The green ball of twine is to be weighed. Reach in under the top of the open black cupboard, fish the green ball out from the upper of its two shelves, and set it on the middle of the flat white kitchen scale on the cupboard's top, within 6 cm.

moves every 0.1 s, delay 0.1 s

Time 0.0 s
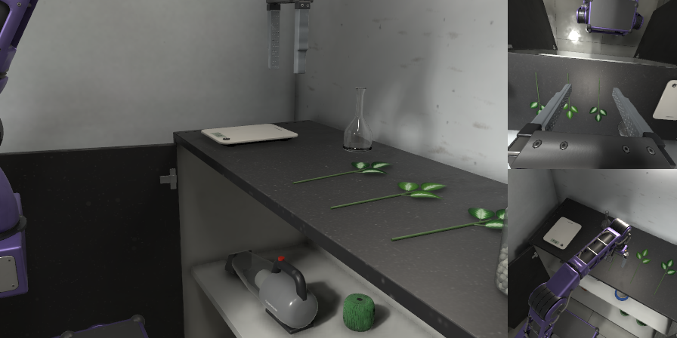C516 R515516462500600499458500591080e430456442

hold
R500503500
R500510500e500509500
R500517500e500518500
R500522500e500522500
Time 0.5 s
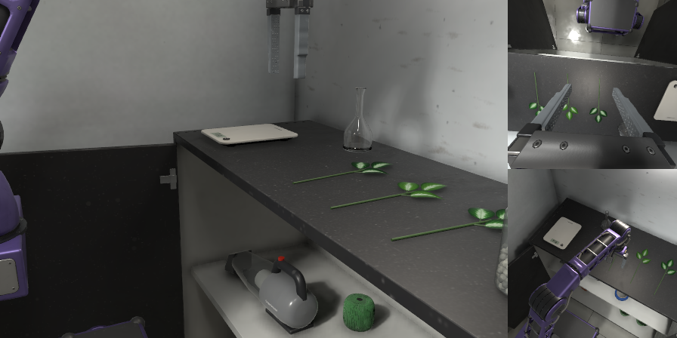C516 R515520462500600499458500591080e430460442

R500520500e500521500
R500516500e500519500
R500508500e500511500
hold
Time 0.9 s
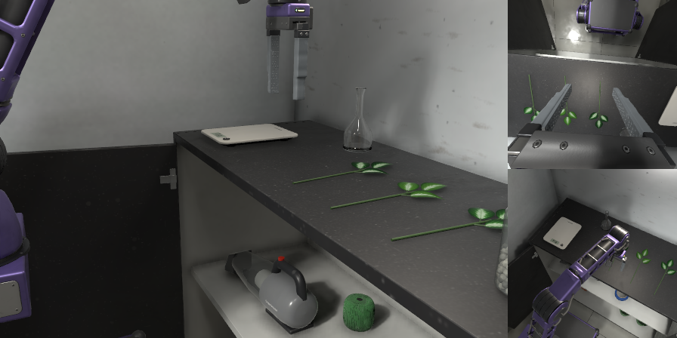C516 R515527462499600499458500591080e430468442

hold
hold
hold
R493509497500503500500
R486519494499506500500
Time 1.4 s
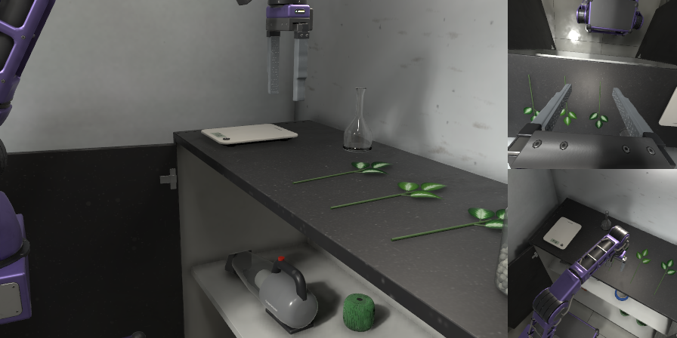C516 R515527462500600499458500591080e430467442

R479528492499509500500
R476535492499512500500
R472540491499514500500
R471544490499515500500
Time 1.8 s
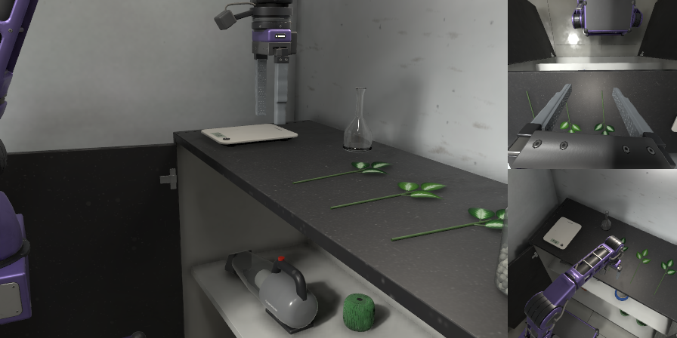C516 R505540459500600498473502596080e420463441

R472546491499516499500
R473547491500517499500
R474547492501518499500
R476548494502520499500
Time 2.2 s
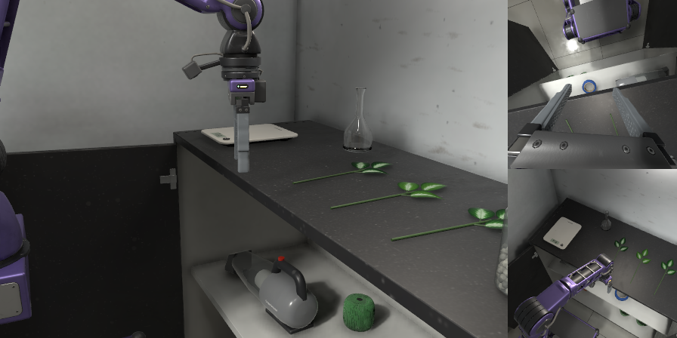C516 R493561455500600498497502600080e414461440

R479550497503522498500
R483551499504523497500
R487550503506524496500
R492549506508525495500
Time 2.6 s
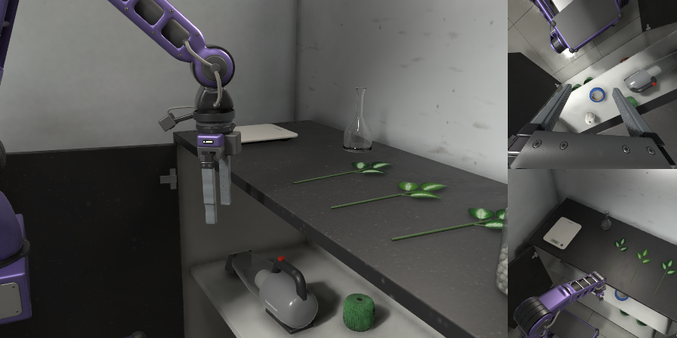C516 R484582454504600502530497595080e417462441

R498546508509525494500
R502542509510525494500
R505538510510525495500
R506535508511524496500
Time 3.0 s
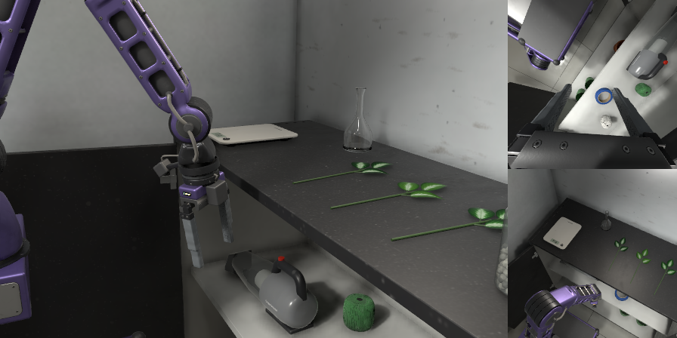C516 R483602458515598512562481576080e428467441

R507532508512524497500
R509528507513524497500
R510523509514523499500
R511519509515523500500
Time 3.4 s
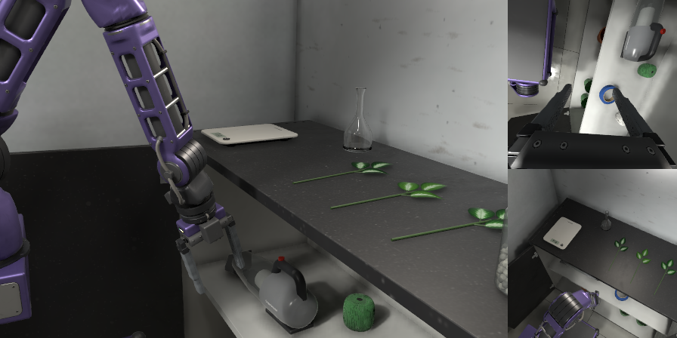C516 R486614461524595520581469550080e440473430

R512516510516523500500
R512515509518522501500
R513513509519520502500
R514511509520519503500
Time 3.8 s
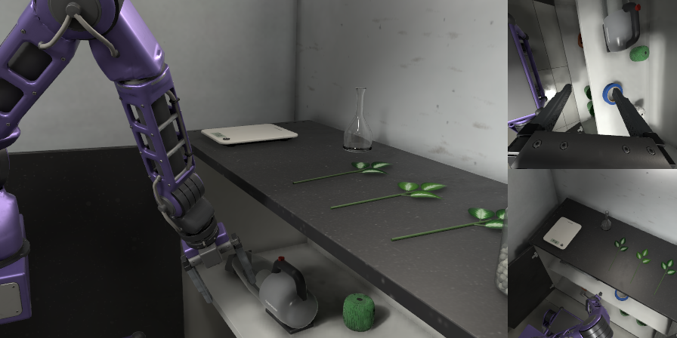C516 R492623466533588534592463506080e453496396

R514510509520519503500
R515509509520518503500
R515508508521517504500
R516507507521517504500
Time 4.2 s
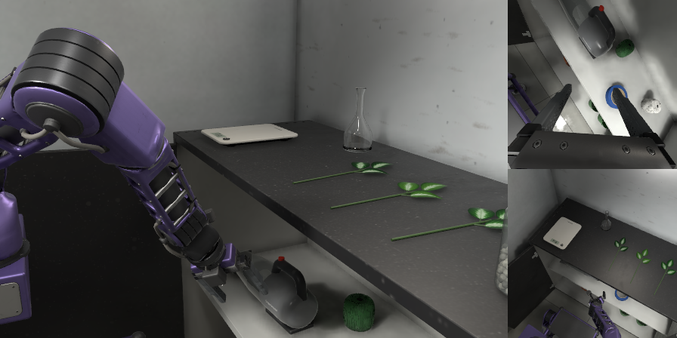C516 R498627470541577548591470470080e452522374

R515507507521517503500
R514506506520516503500
R512504505517514503500
R510503504514511502500
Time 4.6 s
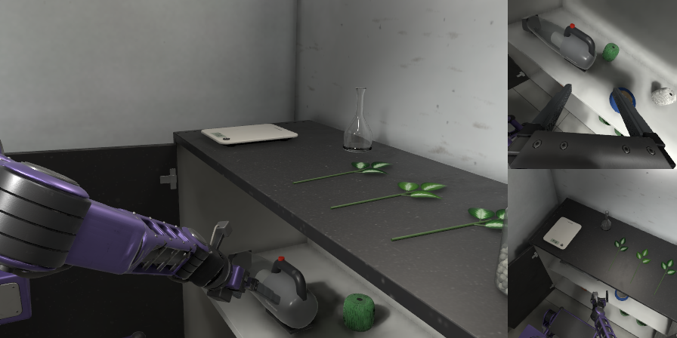C516 R505629472551563559581488443080e444551362

R507503503510508501500
R504502502507505501500
hold
hold
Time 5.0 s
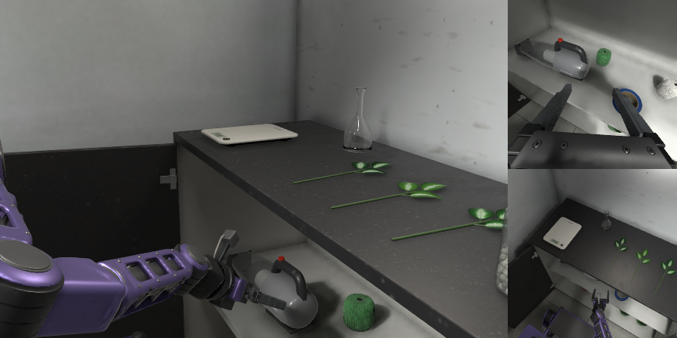C516 R507630473556556561575498433080e439563360

hold
R508504505501500500500
R518508510501500501500
R526511515501499501500
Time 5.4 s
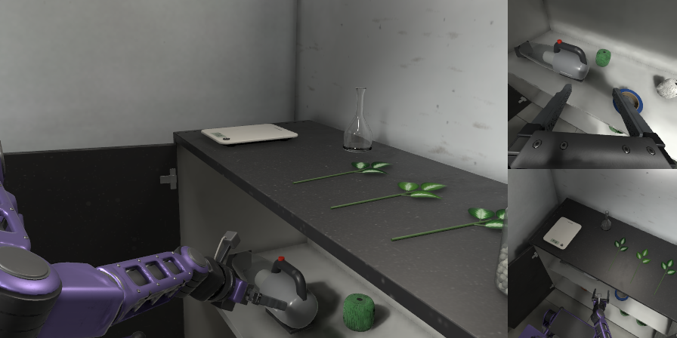C516 R509631474556556561575499433080e440564360

R531513518500498500500
R536516521500498500500
R538518523500497500500
R538518523500497500500
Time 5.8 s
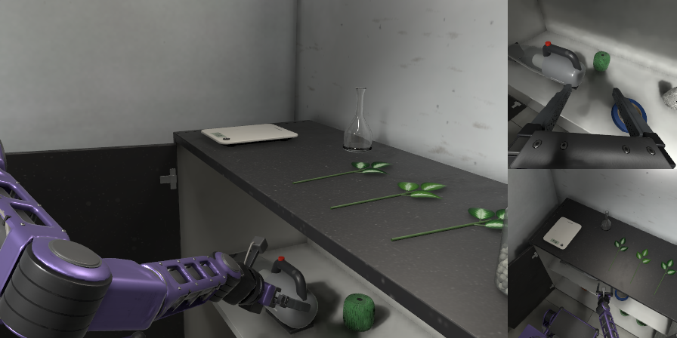C516 R524638483553556563577500436080e455565374

R538518524500498500500
R538519525500498500500
R537519525499498500500
R535519525499498500500
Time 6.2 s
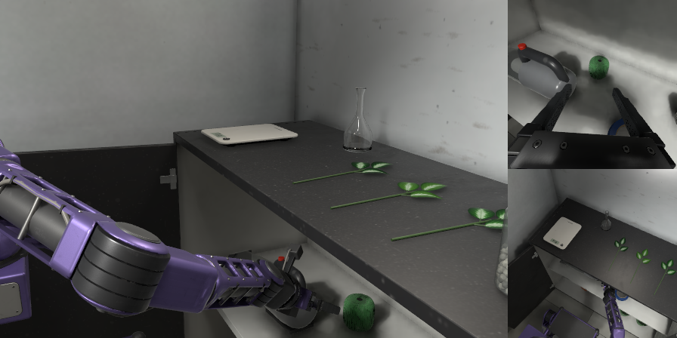C516 R541646493551556566579500439080e467566391

R533518525
R528517521500499500500
R522514518
R516510512
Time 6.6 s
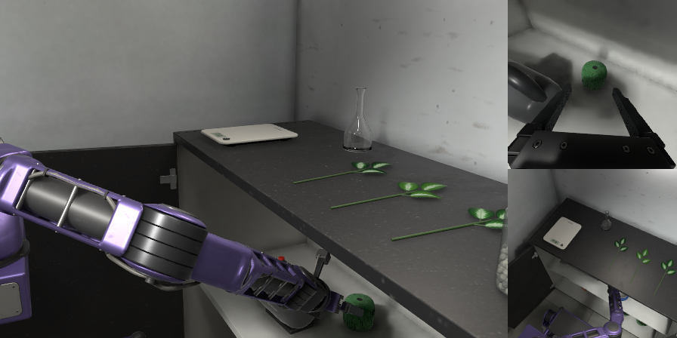C516 R555653503549556567581500441080e474568409

R510507508500500500500
R505503504
hold
hold
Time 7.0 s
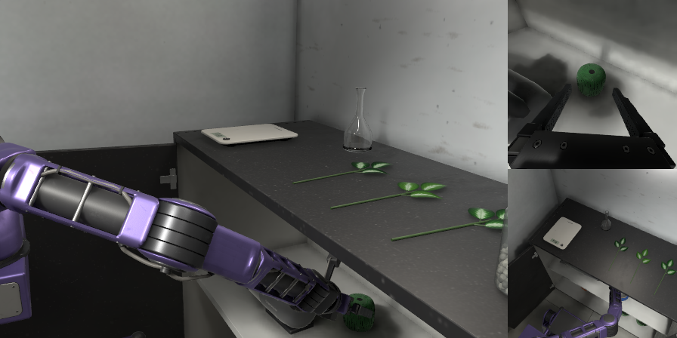C516 R558656506548556567581500441080e475569414

R505506508
R510513516500501500500
R513520523
R516521523499501500500
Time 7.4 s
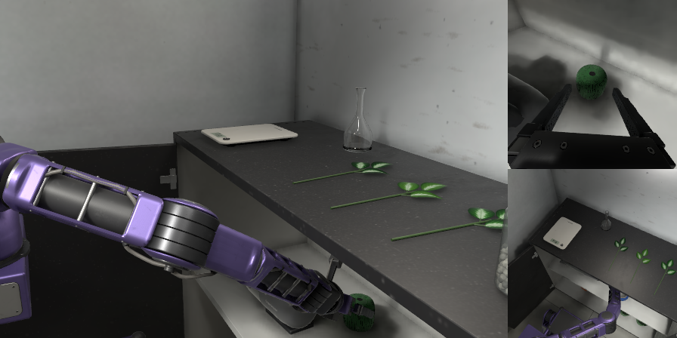C516 R561659510549556566580500441080e476573424

R516520523499501500500
R514517519
R510513514
R508507510
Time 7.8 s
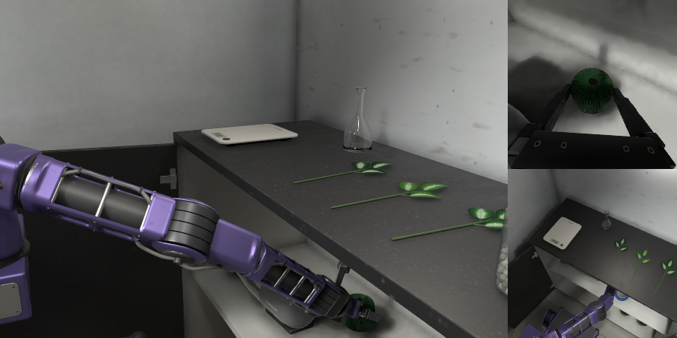C516 R567667518549557566580500440080e474579441

R505503506
R502502503
hold
hold
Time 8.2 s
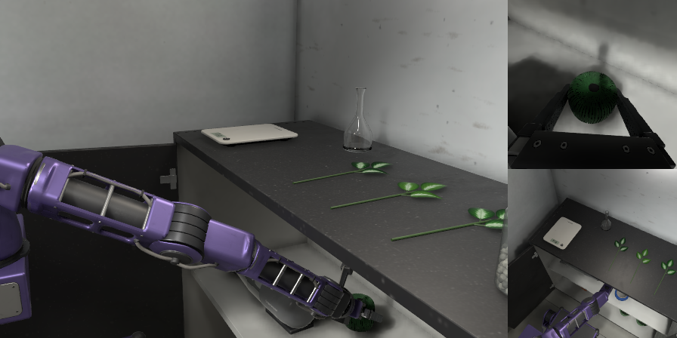C516 R569669522549557566580500440080e470585451

R501500500500500500460
R501500500500500500460
R500500500500500500460
R500500500500500500490
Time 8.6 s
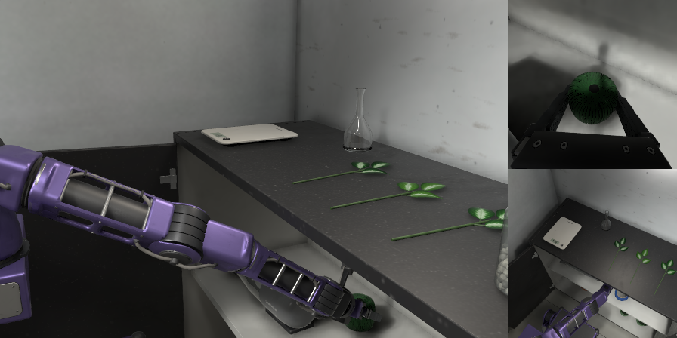C516 R570669522549557566580500440072e470585451

R500499500500500500490
R500494499501500499490
R500487499
R500482499502500498500
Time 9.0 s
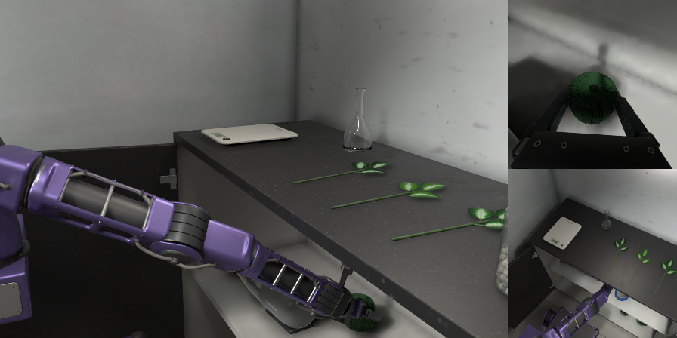C516 R570668521550556566580500440072e472582447

R499482499503500498500
R499487499
hold
hold
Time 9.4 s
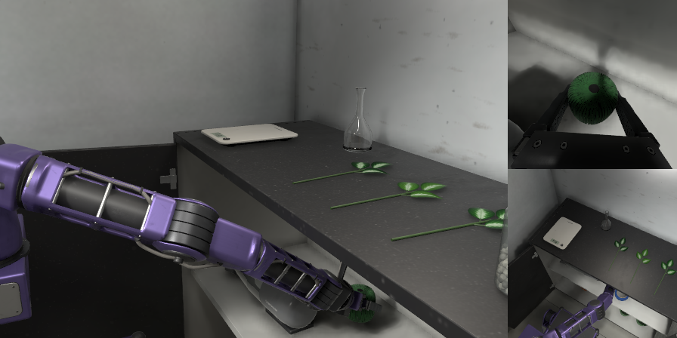C516 R569661521551553567580500440072e474578440

R500500500501500500500
hold
hold
R497498493500499500500
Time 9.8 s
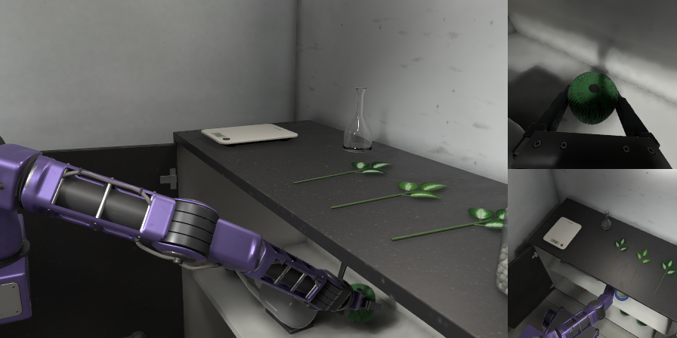C516 R569661521551553568580500440072e474579440

R492497485
R488495477500498500500
R483494474500497500500
R480492472500496500500
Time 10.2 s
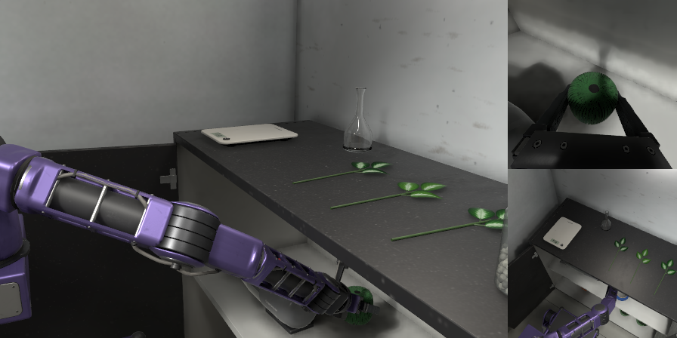C516 R565660514550553569581500441072e475576425

R477491472500496500500
R475490473500496500500
R472490474500496500500
R470490477500496500500
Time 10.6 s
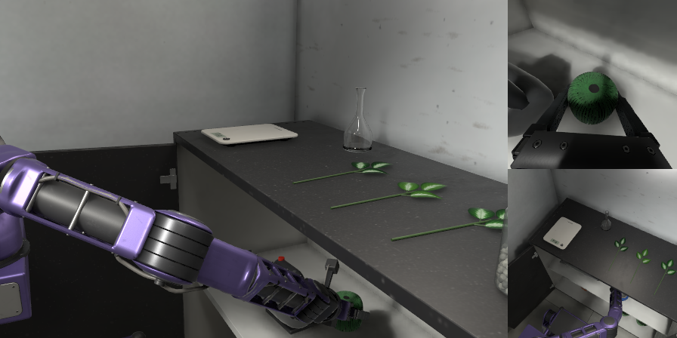C516 R554656502546553571584499446072e472572405

R469489480500496501500
R466489484499496501500
R465489487499496501500
R463488492499496501500
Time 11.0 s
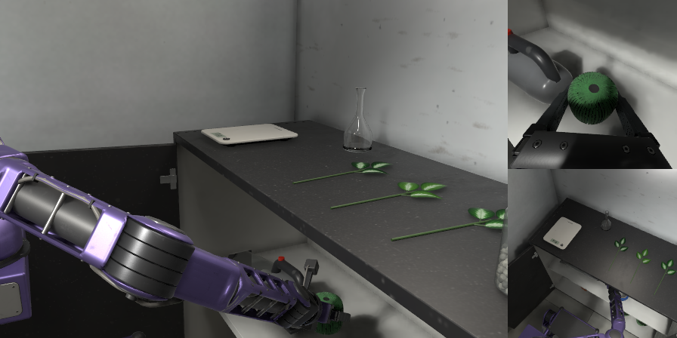C516 R540651494542553573587499450072e466567390

R463487495499496501500
R464485497499496500500
R464485499499496501500
R463484502499496501500
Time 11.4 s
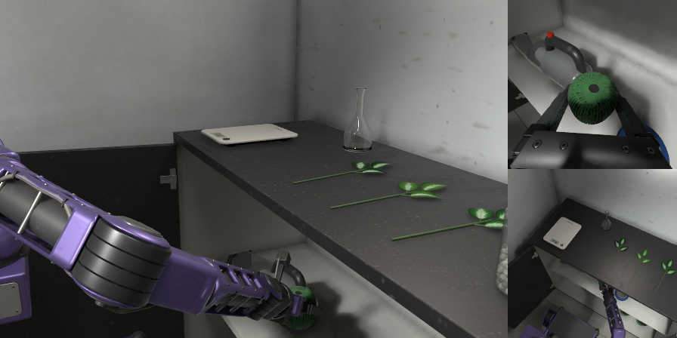C516 R524645492538555575589499455072e461562381

R463484504499496501500
R463482505498496501500
R462481506498495501500
R460478508498495501500e498479495
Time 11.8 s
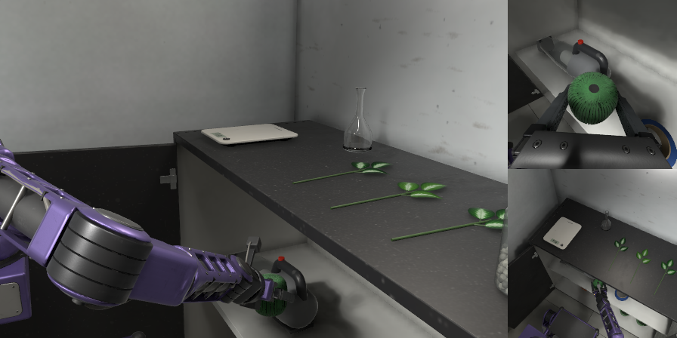C516 R508638494533557575592499460072e458556376

R459475510498496501500e500477499
R459473513497496501500e503473501
R459470514497495502500
R460467516497495502500
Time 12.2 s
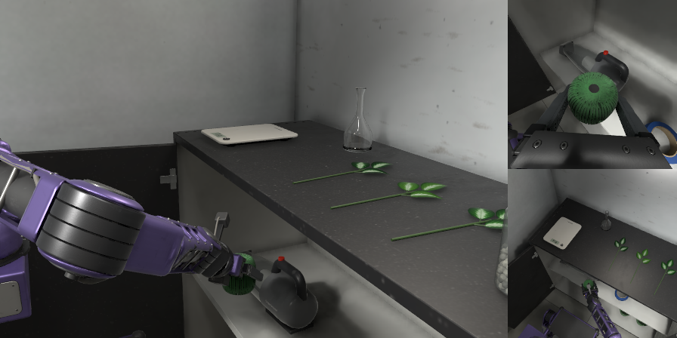C516 R493628498528560575594499465072e458549375

R461465517496496501500
R462463519496496501500
R464461520497496501500
R467459520497496501500
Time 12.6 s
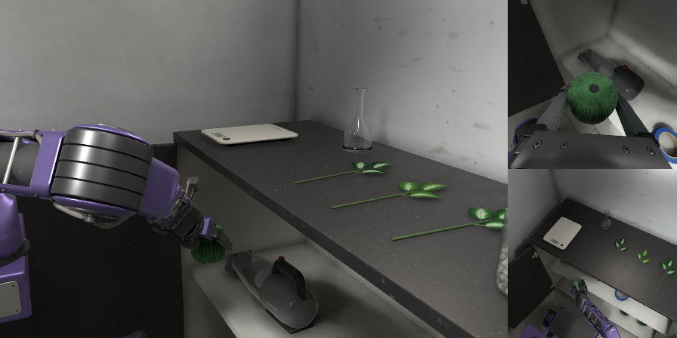C516 R474611507522565573596499472072e462528383

R469458520497496501500
R472457521498497501500
R474455522498498501500e487449527
R478454523e480446527
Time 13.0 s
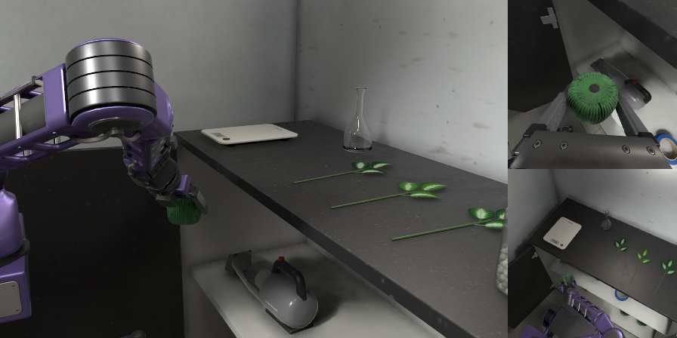C516 R461593516518568571597500476072e460506395

R480453523499498500500e472443527
R484452524e464444527
R489452526e456446528
R495453529502501500500e455454528
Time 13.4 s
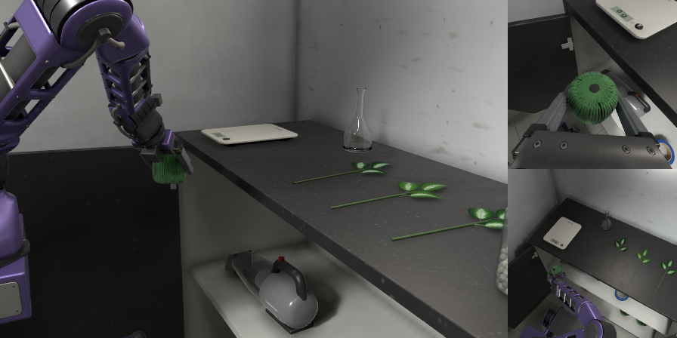C516 R454573526516570570598499478072e444481408

R502454532503502500500e471472522
R511458535503503500500
R519463537503503500500
R527472538504503500500
